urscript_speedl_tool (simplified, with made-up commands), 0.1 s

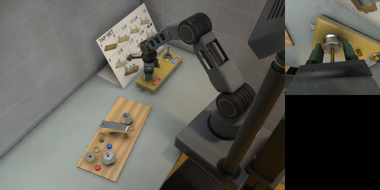R 30 1022 1035, 0 100 0, 1 0 100, 57. Base. Camera 1938, 0 76 65, 100 0 0

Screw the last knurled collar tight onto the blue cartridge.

speedl(in_tool([0.012, -0.018, -0.196, 0.00, 0.00, -0.08]), a=5)
rq_move(92)
set_base([0.000, 0.000, 0.00])
